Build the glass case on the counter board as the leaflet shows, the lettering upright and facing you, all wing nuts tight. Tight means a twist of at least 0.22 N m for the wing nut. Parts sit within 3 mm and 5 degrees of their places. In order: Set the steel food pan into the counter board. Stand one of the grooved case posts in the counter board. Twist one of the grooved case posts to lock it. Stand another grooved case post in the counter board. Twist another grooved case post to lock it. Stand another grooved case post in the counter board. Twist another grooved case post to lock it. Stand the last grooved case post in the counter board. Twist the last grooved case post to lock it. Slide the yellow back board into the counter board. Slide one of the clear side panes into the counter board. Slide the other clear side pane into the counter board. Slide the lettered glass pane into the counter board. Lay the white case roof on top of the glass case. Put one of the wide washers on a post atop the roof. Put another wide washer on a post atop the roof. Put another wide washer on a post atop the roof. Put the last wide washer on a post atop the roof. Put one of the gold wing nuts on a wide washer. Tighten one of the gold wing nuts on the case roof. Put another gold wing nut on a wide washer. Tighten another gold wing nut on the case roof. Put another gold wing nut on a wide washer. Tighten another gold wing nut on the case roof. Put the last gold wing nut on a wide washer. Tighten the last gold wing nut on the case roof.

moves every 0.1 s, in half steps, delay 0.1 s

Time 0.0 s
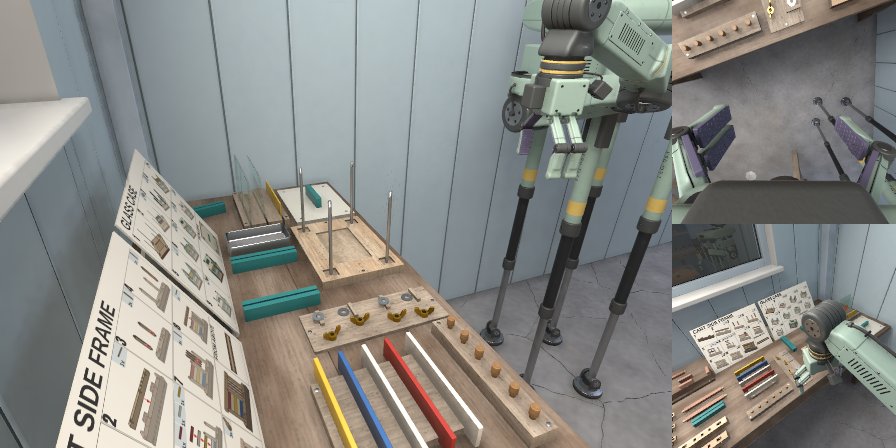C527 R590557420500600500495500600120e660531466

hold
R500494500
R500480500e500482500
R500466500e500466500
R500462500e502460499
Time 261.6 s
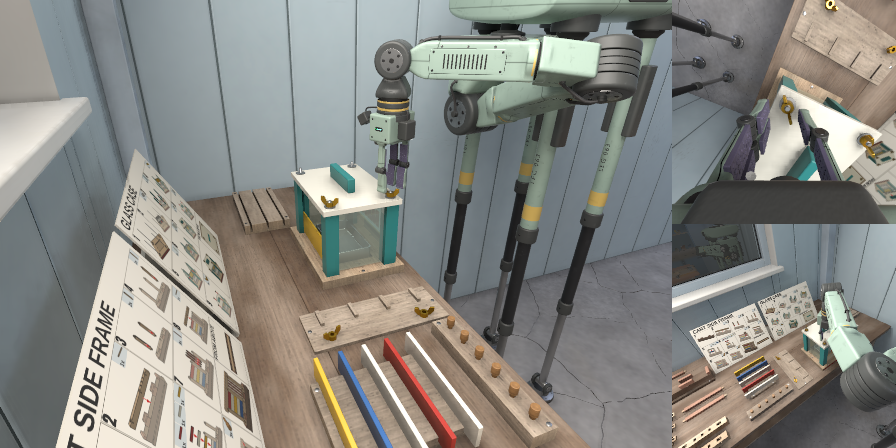C527 R530578456500600500430500429037e617520435

hold
R501500502500500500471
R500500500
hold
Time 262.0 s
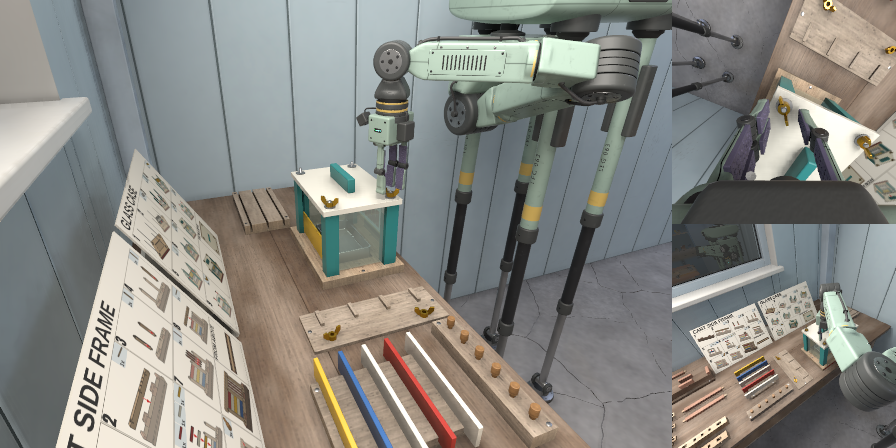C527 R529578455500600500430500429037e617520435

hold
hold
hold
hold
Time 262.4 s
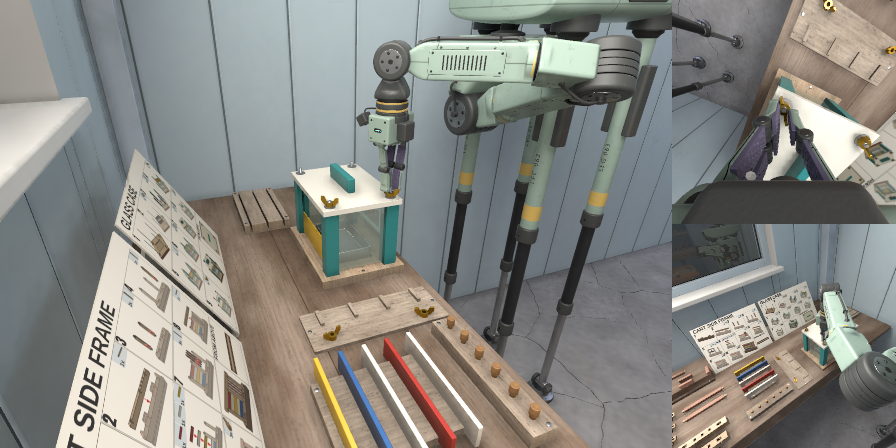C527 R529578455501600500430500429007e617520435

hold
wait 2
R501500502500538500494
R504500502500578500500
R505500501500598500500e497546483
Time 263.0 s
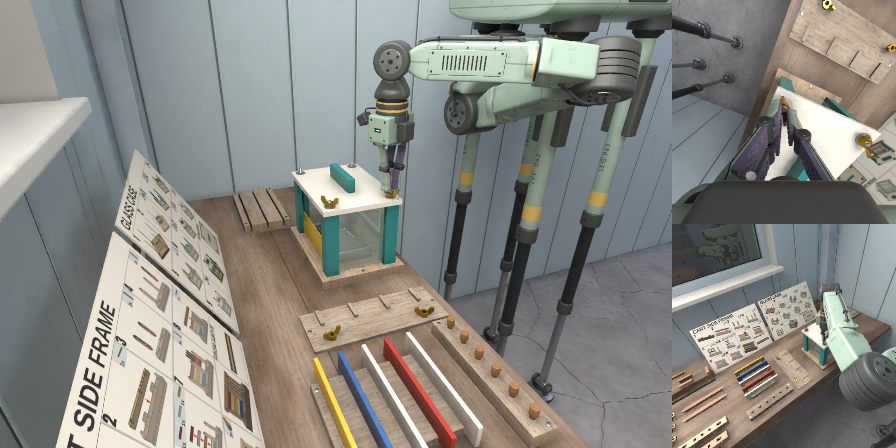C527 R529578455501600500428500430006e617522434

R504500500500598500500
R504500500500596500500
R503500498500594500500e500524493
R503500498500582500500e505500501
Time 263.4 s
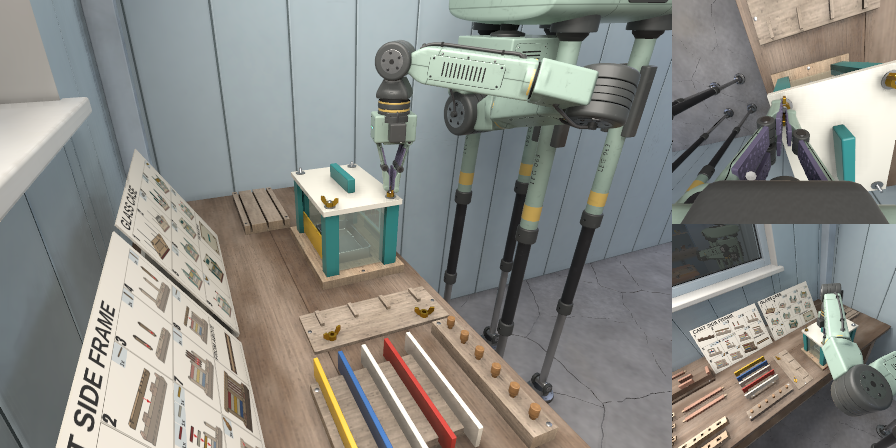C527 R530578456500600500400500500003e616532431

R503500498500564500500e505500501
R501500497500558500500e503500501
R501500497500558500500e505490504
R501500497500556500500e506492503
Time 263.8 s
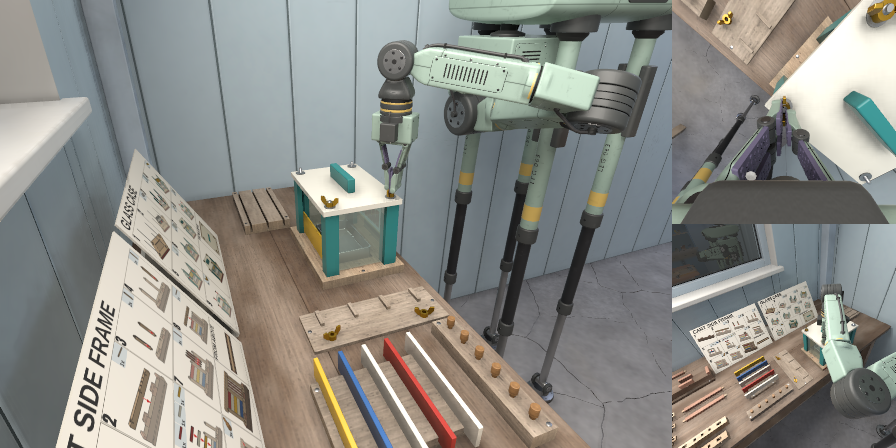C527 R531578456500600500413500550003e617533431

R501500497500556500500
R501500497500556500500e498512497
R501498497500556500500e505490504
R500498496500558500500
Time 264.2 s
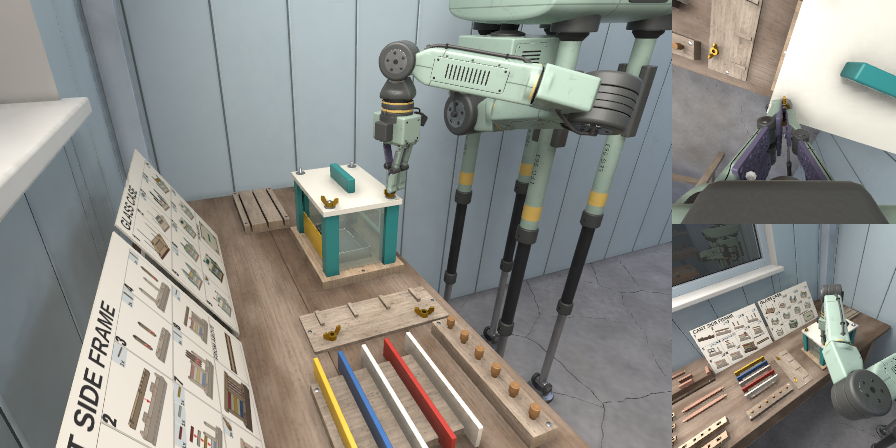C527 R532578455500600500440500580003e617533431

R500498496500558500500e500502500
R500498496500556500500e502490503
R498498497500556500500e500486504
R498498497500556500500
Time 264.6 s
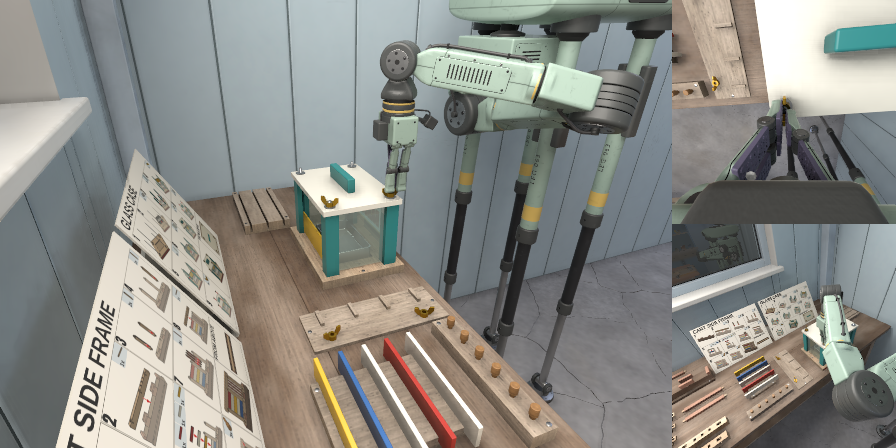C527 R532578454500600500473500596003e618532432

R498498497500556500500e493514495
R498498497500556500500e499492503
R498498497500556500500e502488503
R498498497500558500500
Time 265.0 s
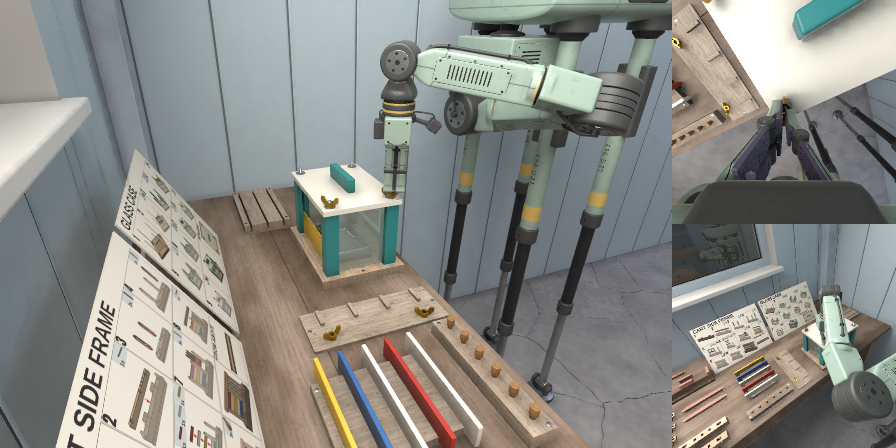C527 R532578454500600500518500598003e618533431

R496498498500556500500e494512494
R497498499500542500500
R501500502500480500500
R501500502
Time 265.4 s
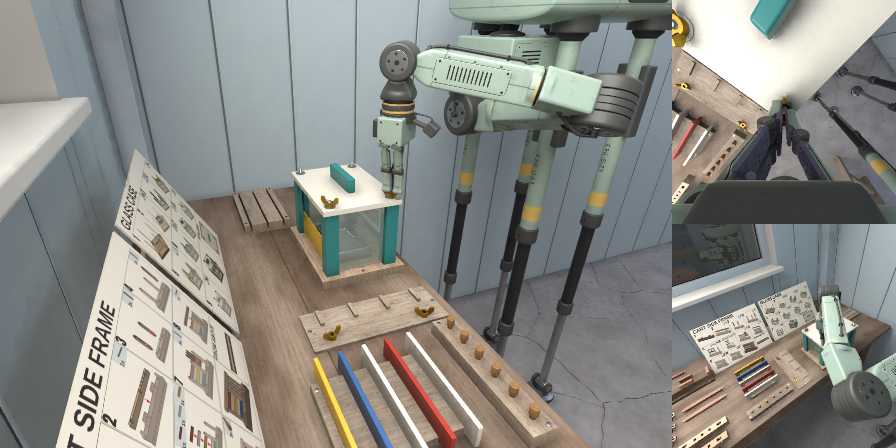C527 R532578453500600501552499586003e618534431

hold
hold
hold
R500500500500512500500
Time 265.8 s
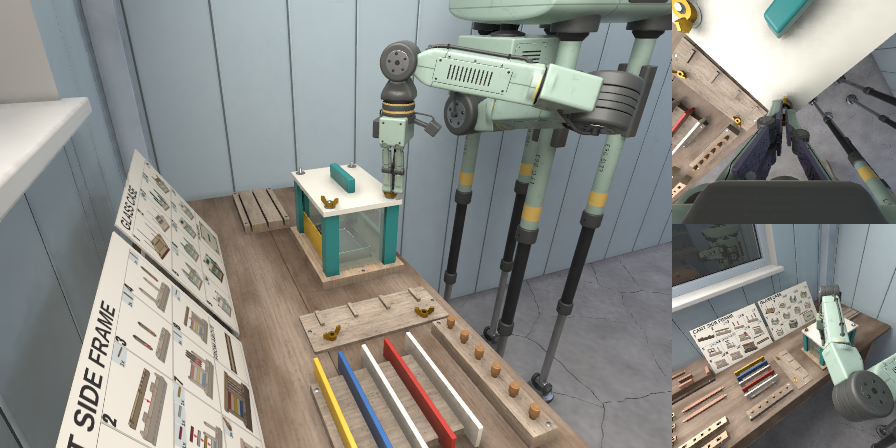C527 R532578453500600501539499592003e618533431

R498498501498526501500e497494502
R497498499498534501500e501480506
R497498499500532500500
R497498499500522500500
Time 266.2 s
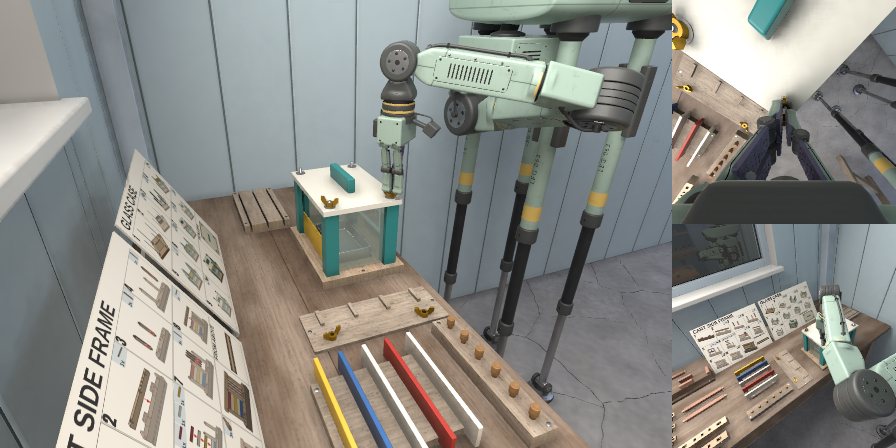C527 R532578453500600500554500584003e618532432

hold
hold
R498498501500502500514
R498498501500502500510
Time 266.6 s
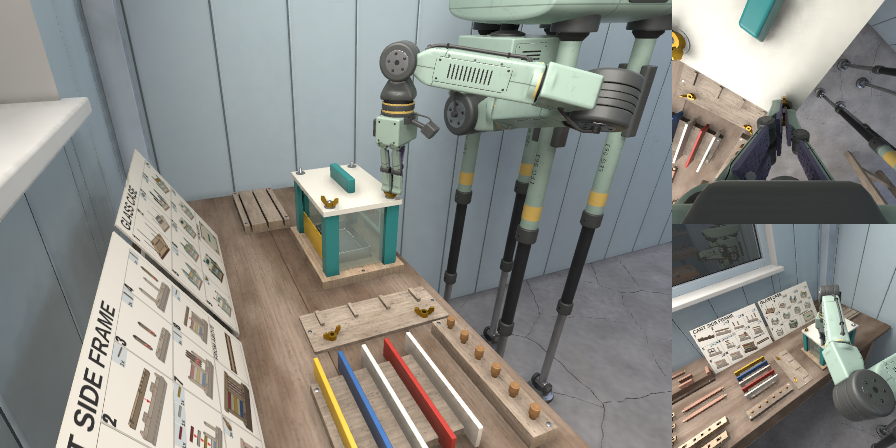C527 R532578453500600500559500581003e618532432

hold
hold
hold
hold
R500482500e500486504
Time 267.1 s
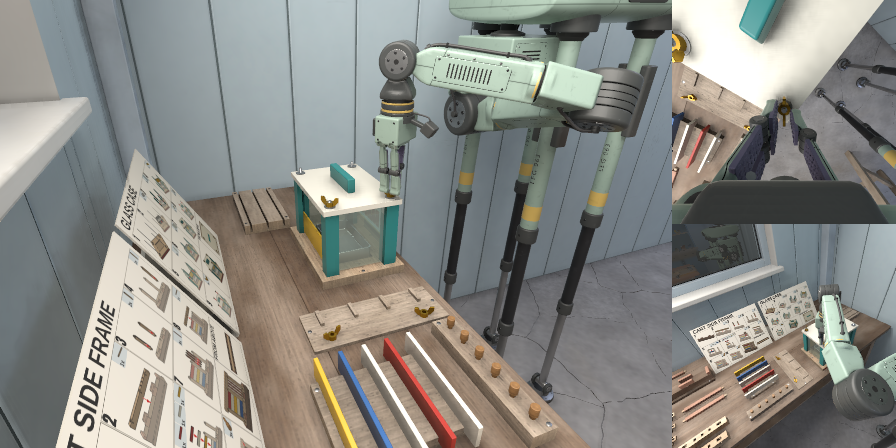C527 R532578453500600500559500580016e618532432

R498468492500506500500e498484504
R483482466500528500500e486498496
R465512440500552500500e477500492
R454532420500566500500e470514488
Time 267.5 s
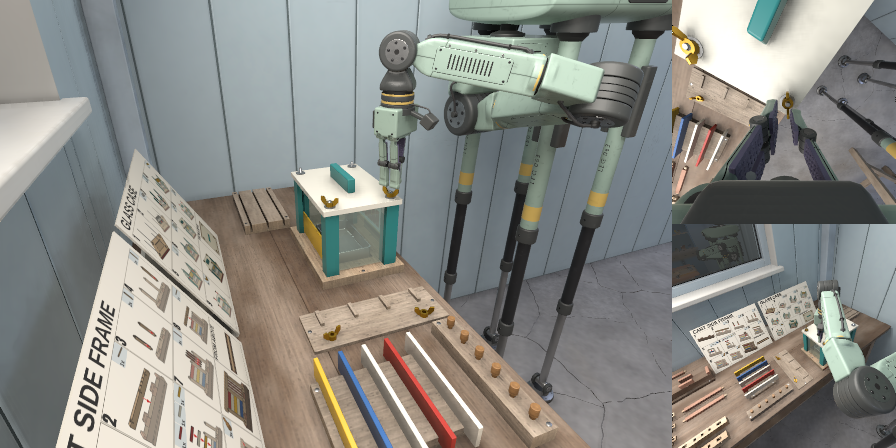C527 R530574450500600500566500575016e617530432

R450538414498574501500e464532482
R450544411498576501500e456546480
R450544411498576501500e457546481
R450544411498576501500e454538485
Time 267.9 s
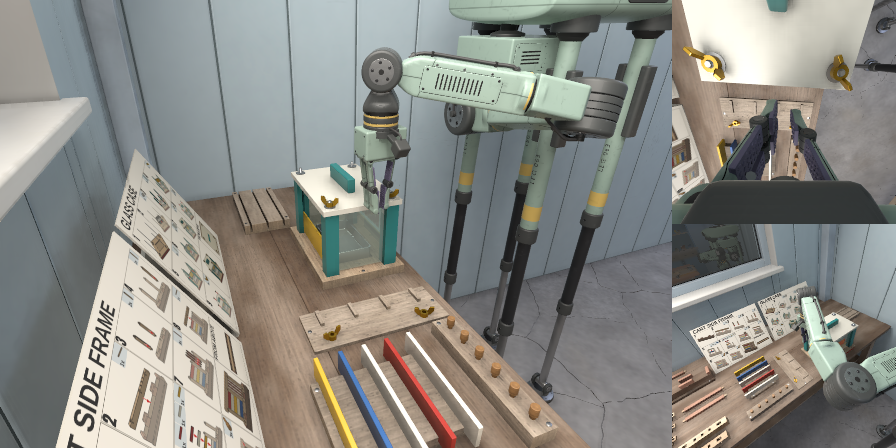C527 R522580436500600501592500540016e609536428

R450542414498574501500
R451544415498572501500
R452544417497572502500
R455550419497570502500e453526495
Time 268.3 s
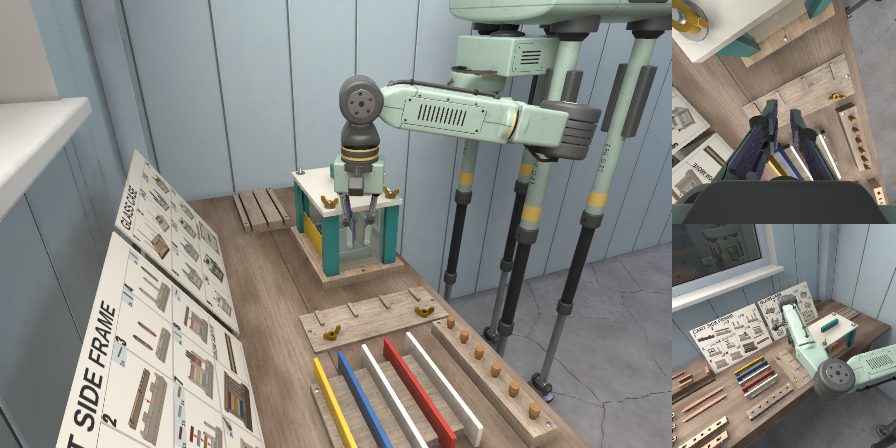C527 R510590415501600501598499481016e598544425

R457554426497568502500e450522497
R461570433498564501500e451530499
R467582443498558501500e461540500
R481574463498538501500e475536501
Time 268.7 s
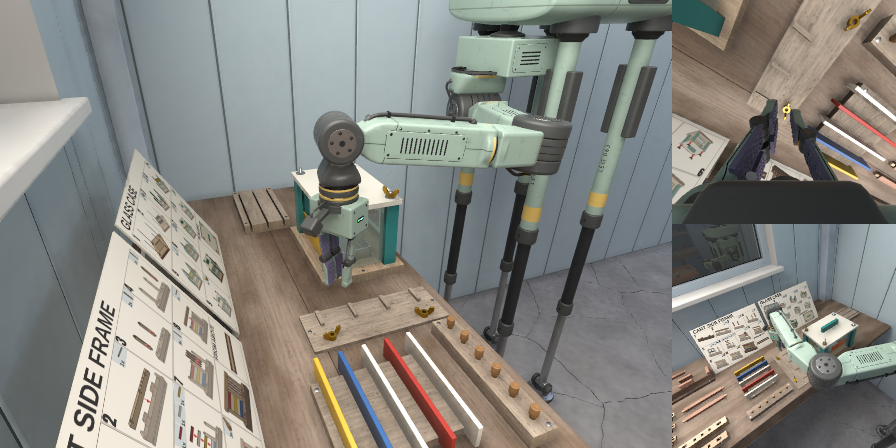C527 R502602399501600501577500436016e587550424

R491558484497520502500e494528497
R497534495e503516501
hold
hold
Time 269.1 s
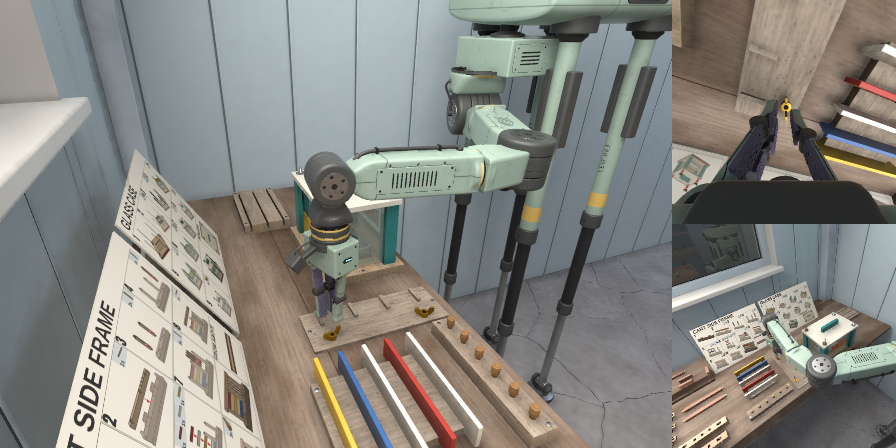C527 R499614394501600500564500423016e584556424

hold
hold
hold
hold
hold
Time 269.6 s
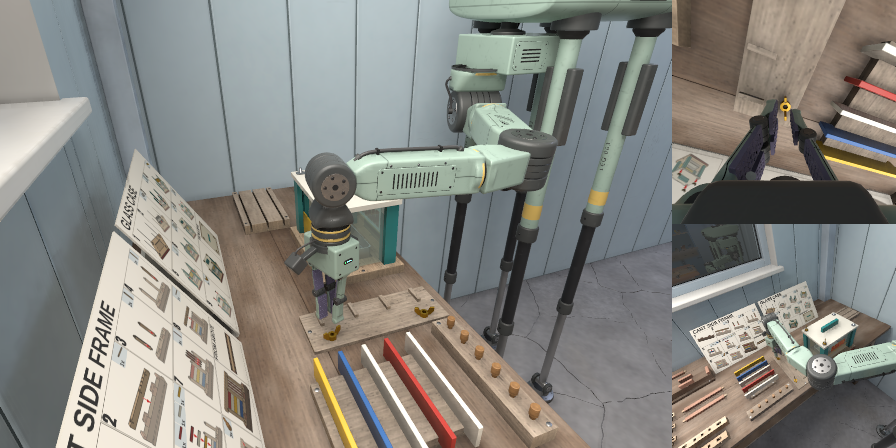C527 R499614394500600499564499423016e584556424

R503506501502498499500
R505520501502496499500
R504534500500496500500
R502538499
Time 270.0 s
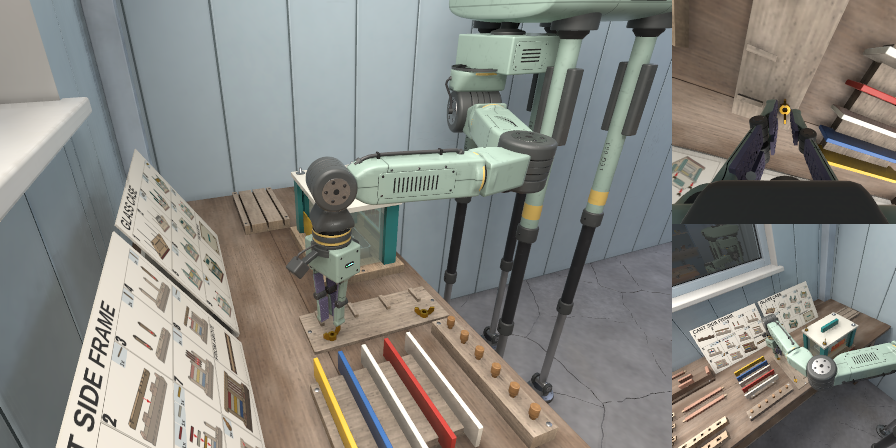C527 R500617394500600500565500424016e584557424

R501530502
R501520502
hold
hold
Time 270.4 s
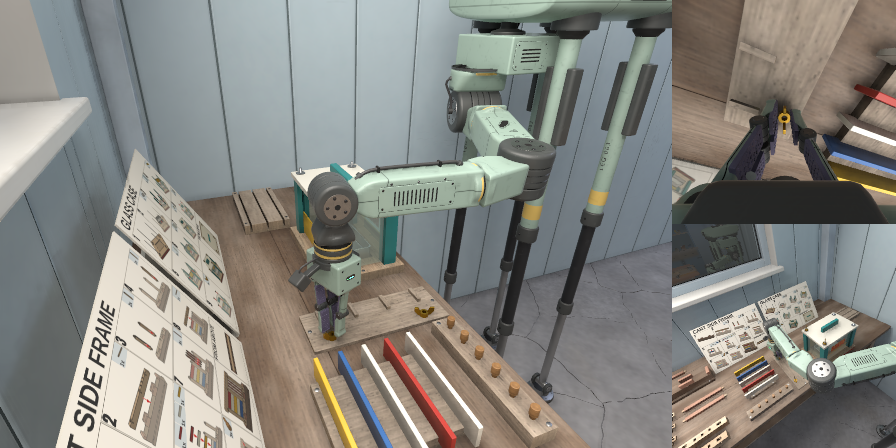C527 R500622394500600500566500425016e585560425

R500500500500500500484
hold
hold
hold
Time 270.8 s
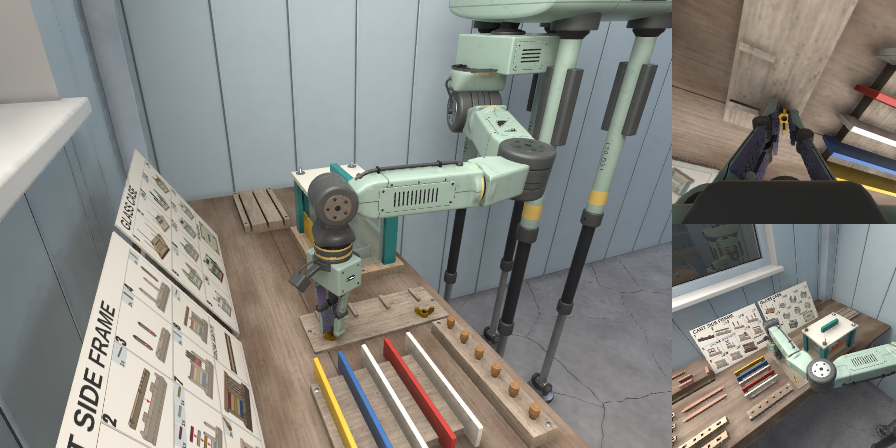C527 R500623394500600500566500425007e585560425

hold
hold
hold
hold
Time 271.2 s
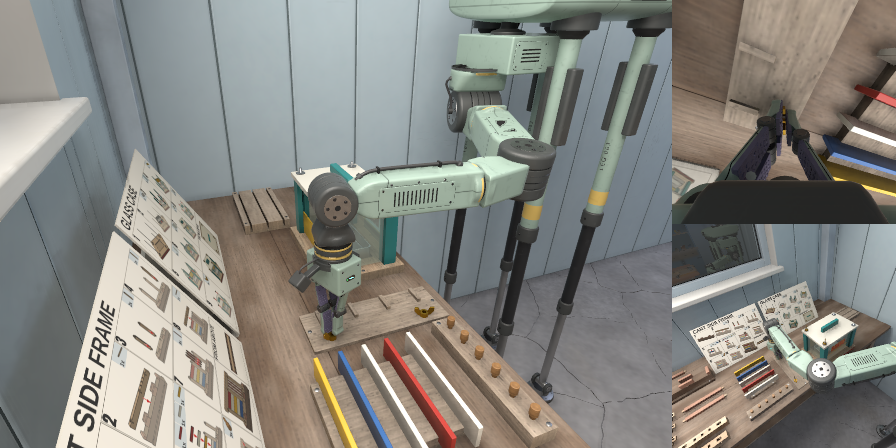C527 R500623394500600500566500425003e585560425

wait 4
R500504500
hold
hold
R500482500
R500456504
R502426524e512460497
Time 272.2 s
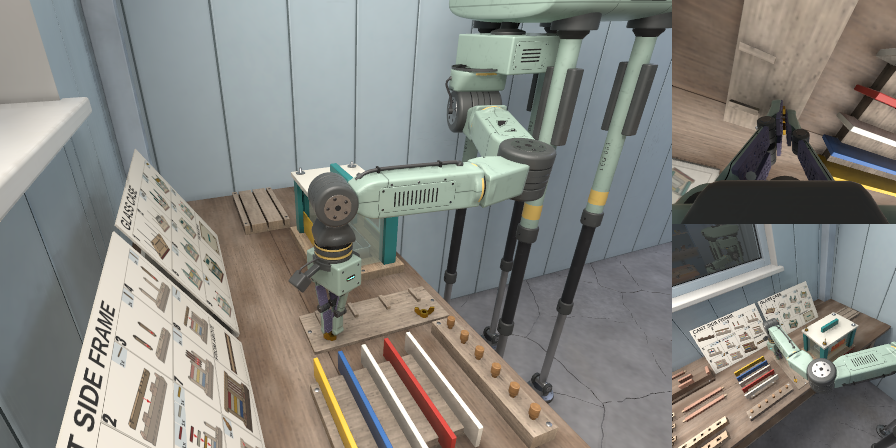C527 R500622394500600500566500425003e585560425

R505408544e517450497
R507398556e518448499
R508398558e514450501
R508402558e510452501
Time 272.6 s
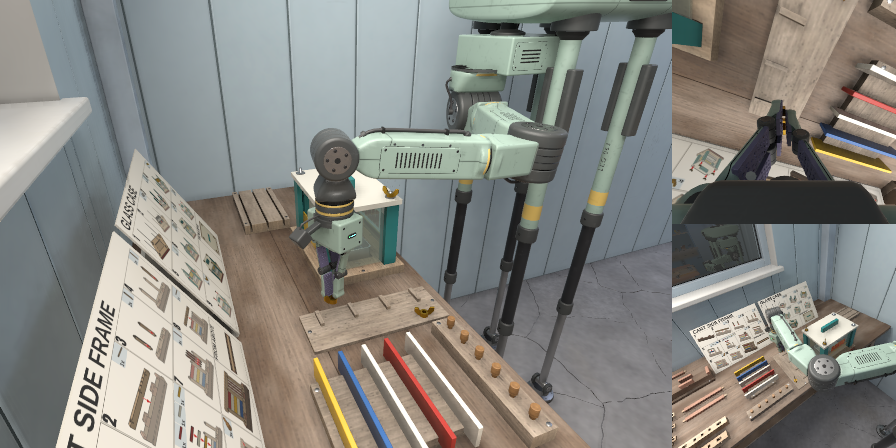C527 R501604402500600499566499425003e588551424

R508400558e506450503
R508400558e507434508
R507400560e507420512
R508404565e506426515
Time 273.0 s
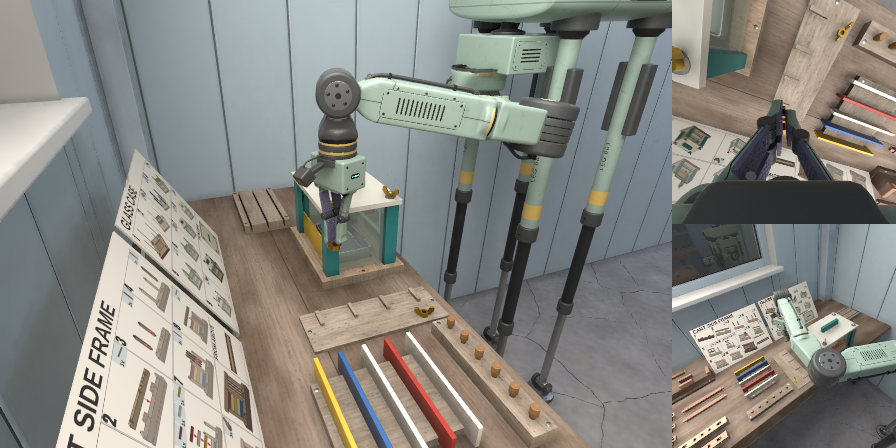C527 R502586412500600499566499425003e590539425

R508412569e503444512
R510428580e502458511
R511446586e503468510
R512464592e502474508
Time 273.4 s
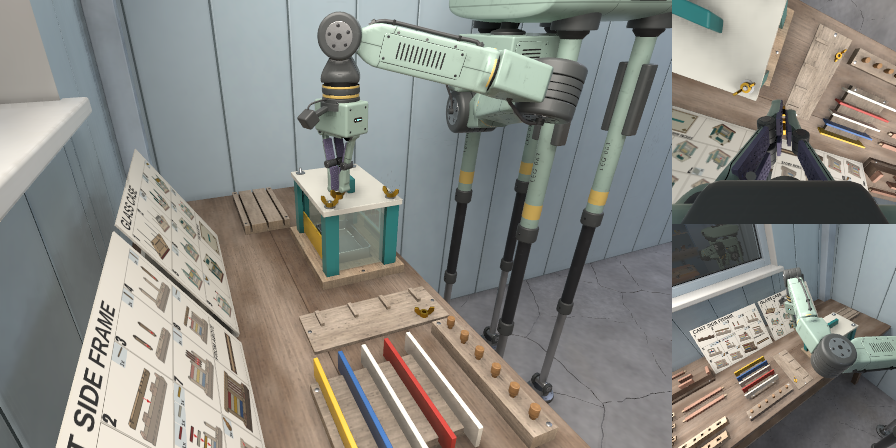C527 R504565429500600499566499425003e591527428

R512478597e500478507
R513490606e497482506
R512496609e491484505
R512502609e487484505
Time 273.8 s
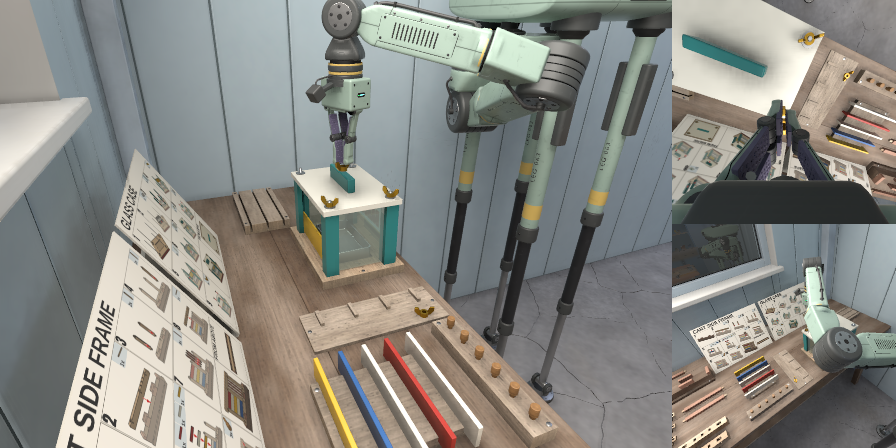C527 R506560449500600499566499425003e591521430

R513506610e477488504
R514512615e466498501
R514516615e458494504
R515524616e455484510
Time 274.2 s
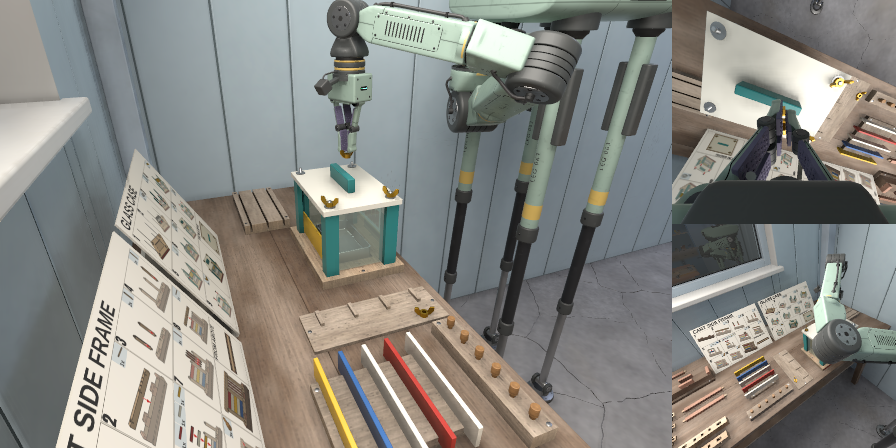C527 R508560469500600499566499425003e586519431

R515528616e447484512
R513530613503500501500e435494512
R512532604e424510509
R509536576e430530504
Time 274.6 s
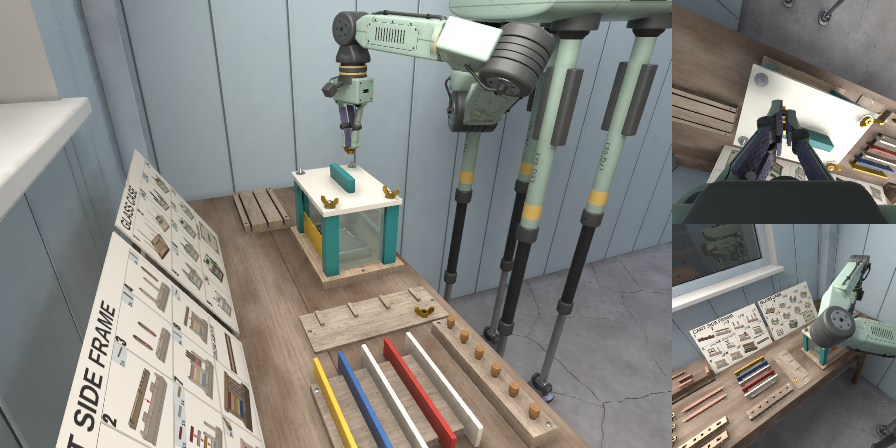C527 R511566496500600499566499425003e575516433

R505538541e455532498
R502524515
R500508504
hold
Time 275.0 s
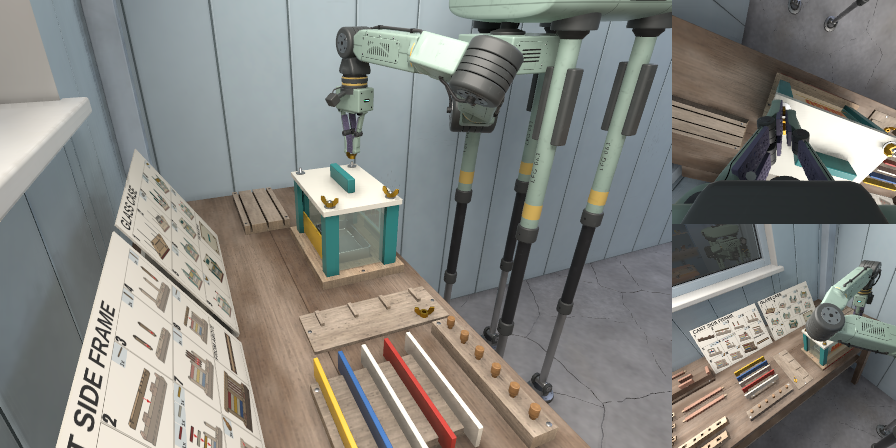C527 R513573507500600500566500425003e565520434

hold
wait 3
R500502500
R499506498
R499510498
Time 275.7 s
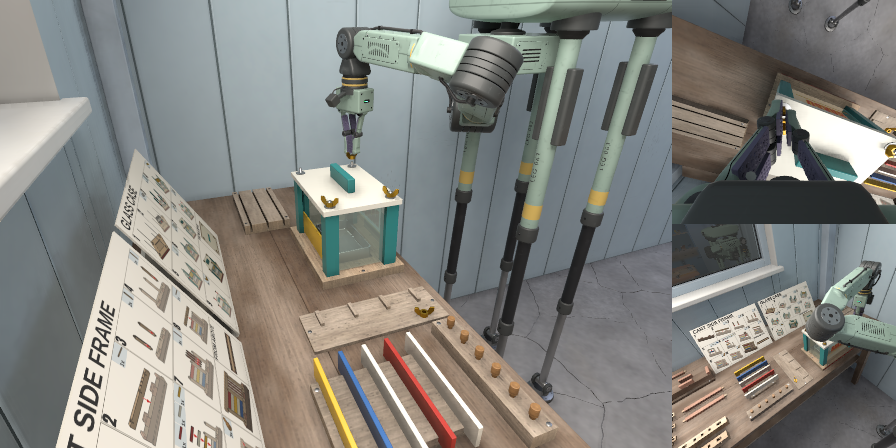C527 R513573507500600500566500425003e565520433

R500510500
R500510500
R500510500
R500508500
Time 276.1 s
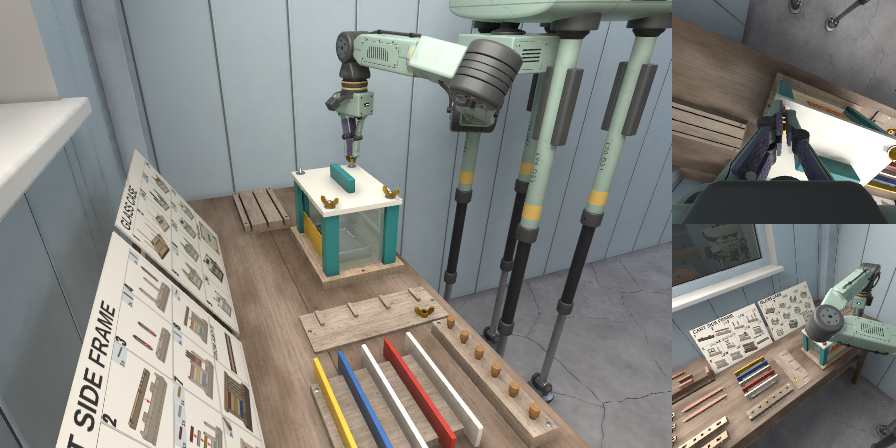C527 R513575507500600500566500425003e565521433

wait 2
R500500500
hold
R500502500
R500504500
R501506497500526500500
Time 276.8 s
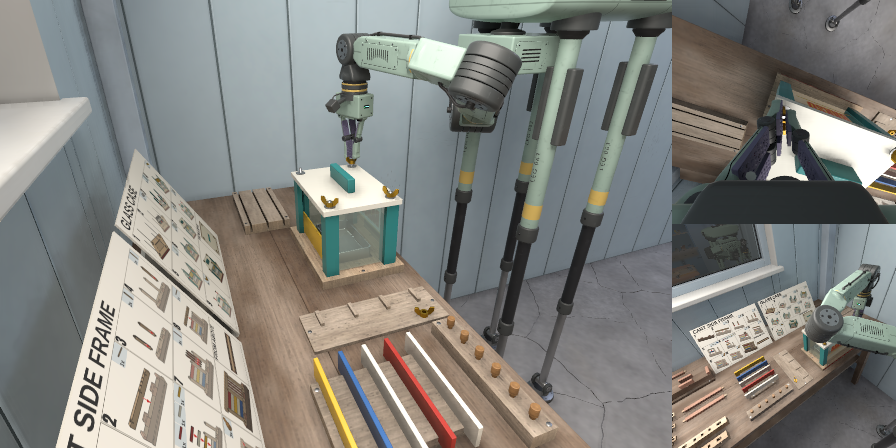C527 R513576507500600500566500425003e565522433

R501504495500574500500e488540491
R500502493500608500500
R500502493500620500500e486546492
R499502491500622500500e495524496
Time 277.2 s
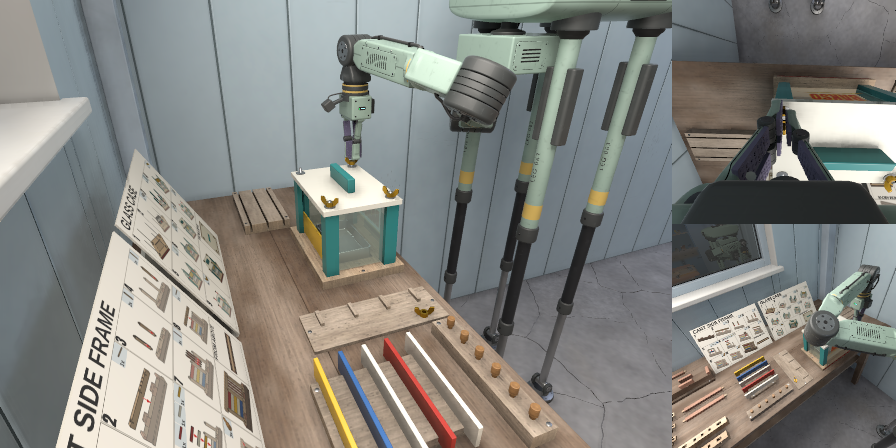C527 R513577506500600500527500404003e562530431

R498502492500622500500e491530496
R496502493500598500500e486536496
R498502497500550500500
R499502498498514501531
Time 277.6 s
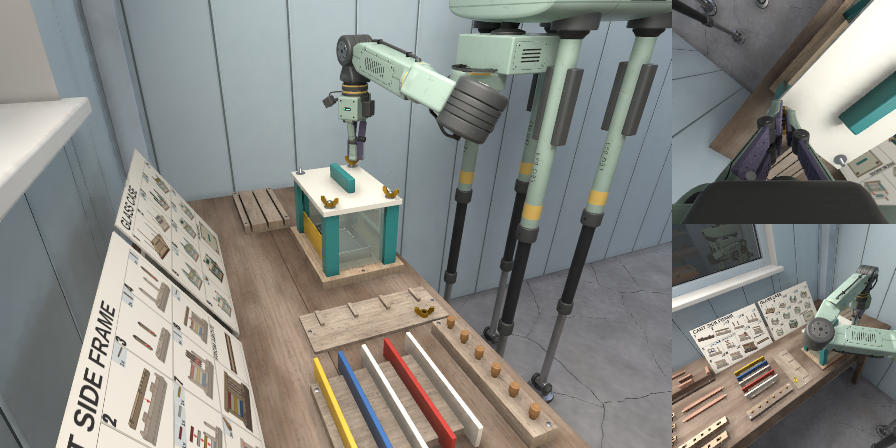C527 R513577505500600500454500411003e560536430

hold
hold
hold
hold
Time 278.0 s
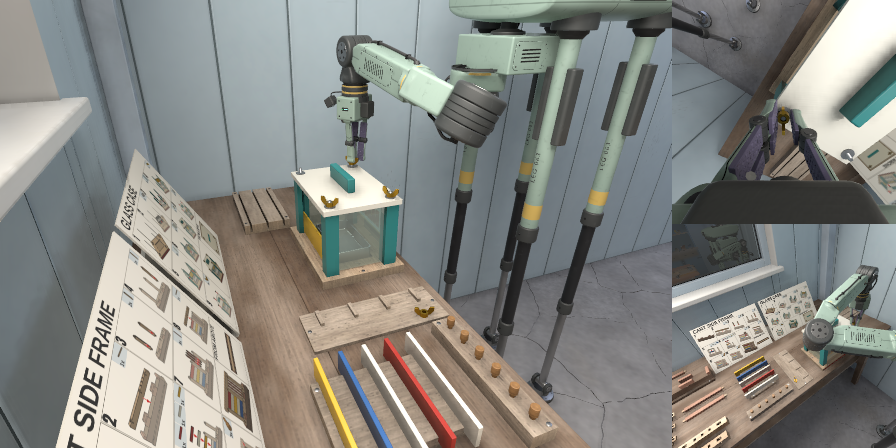C527 R513577504500600500443500418021e560537430

hold
hold
hold
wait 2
R486498520
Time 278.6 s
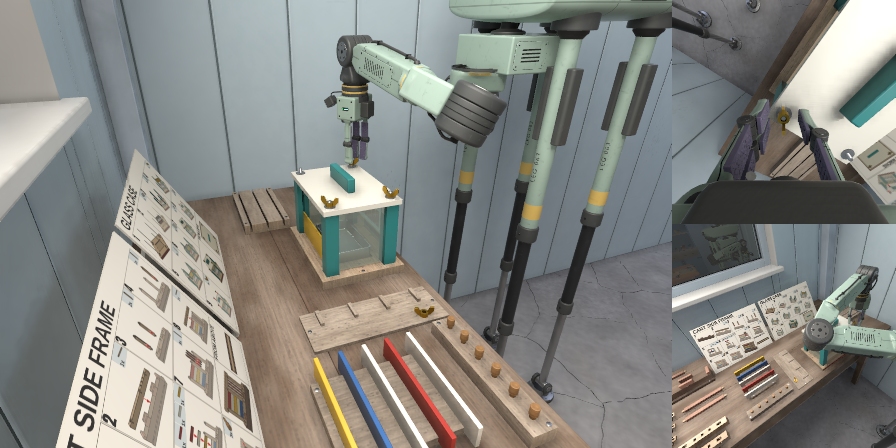C527 R513577505500600500443500418037e560537430

R475498537500498500500
R480498544500488500500
R492500542500474500500e470470520
R506500538500468500500
